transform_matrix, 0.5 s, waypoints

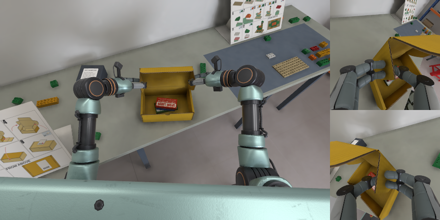R 579 -101 170, 46 65 -61, 60 -73 -33, 3, tips 0 -13 131, 12 7 129, -12 7 131. L 556 119 169, 61 -52 -60, -39 -85 35, 4, tips 0 14 132, 12 -7 130, -12 -6 130. Base. Head 2 60. Camera 119 2 707, 50 2 -87, 3 -100 0
right matrix: 0.656 0.601 0.456 0.579 0.214 -0.728 0.651 -0.101 0.724 -0.330 -0.606 0.170; gripper: 0.003; thumb: 0.000 -0.013 0.131; index: 0.012 0.007 0.129; middle: -0.012 0.007 0.131
left matrix: 0.689 -0.394 0.608 0.556 -0.024 -0.851 -0.524 0.119 0.724 0.346 -0.596 0.169; gripper: 0.004; thumb: 0.000 0.014 0.132; index: 0.012 -0.007 0.130; middle: -0.012 -0.006 0.130
base: 0.000 0.000 0.000
head: 0.034 1.047

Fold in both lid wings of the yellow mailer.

right matrix: 0.437 0.603 0.668 0.557 -0.050 -0.725 0.687 -0.087 0.898 -0.334 -0.286 0.152; gripper: 0.000; thumb: 0.000 -0.006 0.126; index: 0.012 0.005 0.130; middle: -0.012 0.003 0.129
left matrix: 0.415 -0.433 0.800 0.535 0.143 -0.838 -0.527 0.102 0.898 0.334 -0.286 0.151; gripper: 0.000; thumb: 0.000 0.006 0.126; index: 0.012 -0.002 0.129; middle: -0.012 -0.003 0.129
